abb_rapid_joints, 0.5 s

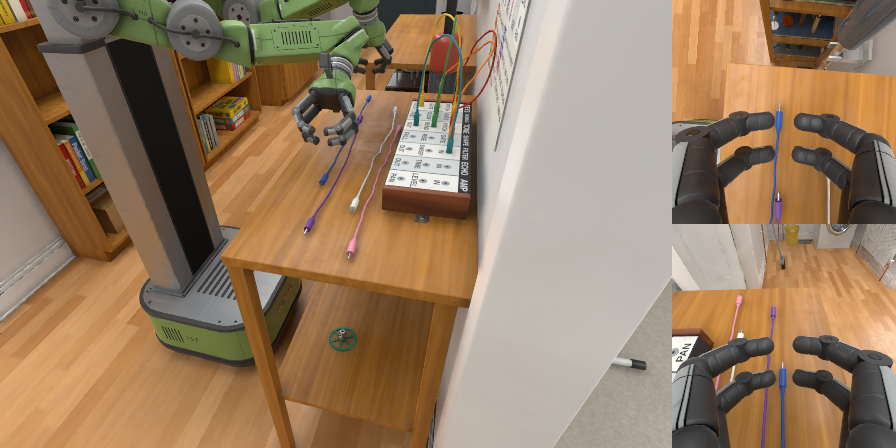R joints -35 -4 63 29 58 160 -48, 452 -151 851, 0 -85 -53, -100 0 0, 16, tips 18 -16 130, 18 16 131, -18 16 130, -18 -16 130. L joints 0 -24 66 69 29 -140 -132, 454 299 852, 1 39 -92, 100 5 3, 16, tips 18 16 131, 18 -16 131, -18 -16 130, -18 16 130. Torso joints 677. Base. Camera 687 -801 1183, -25 75 -61, 96 28 -4
T_ROB_R: MoveAbsJ [-35.1,-4.5,62.6,28.6,57.6,160.3,-47.9], vmax, fine, tool0;
T_ROB_R: g_MoveTo 15.8;
T_ROB_R: Set_thumb [18.1,-15.9,130.3];
T_ROB_R: Set_index [18.4,15.9,130.8];
T_ROB_R: Set_middle [-18.4,15.6,130.4];
T_ROB_R: Set_ring [-18.4,-16.5,130.3];
T_ROB_L: MoveAbsJ [0.4,-23.7,65.9,68.9,29.4,-139.6,-131.8], vmax, fine, tool0;
T_ROB_L: g_MoveTo 16.2;
T_ROB_L: Set_thumb [18.2,16.0,130.8];
T_ROB_L: Set_index [18.4,-16.2,131.0];
T_ROB_L: Set_middle [-18.4,-16.2,130.2];
T_ROB_L: Set_ring [-18.4,15.8,130.3];
Set_torso [676.6];
Set_base [0.0,0.0,0.0];

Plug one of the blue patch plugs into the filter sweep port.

T_ROB_R: MoveAbsJ [-35.0,-4.2,64.3,24.4,62.7,155.8,-41.8], vmax, fine, tool0;
T_ROB_R: Set_thumb [17.9,-16.3,130.9];
T_ROB_R: Set_index [18.4,15.4,130.6];
T_ROB_R: Set_middle [-18.4,15.5,130.5];
T_ROB_R: Set_ring [-18.4,-16.2,130.2];
T_ROB_L: MoveAbsJ [0.2,-21.9,61.1,72.6,28.0,-141.0,-134.8], vmax, fine, tool0;
T_ROB_L: g_MoveTo 16.1;
T_ROB_L: Set_index [18.4,-15.8,130.9];
T_ROB_L: Set_middle [-18.4,-16.3,130.3];
T_ROB_L: Set_ring [-18.4,16.2,130.1];
Set_torso [678.1];
Set_base [0.1,-0.1,0.0];
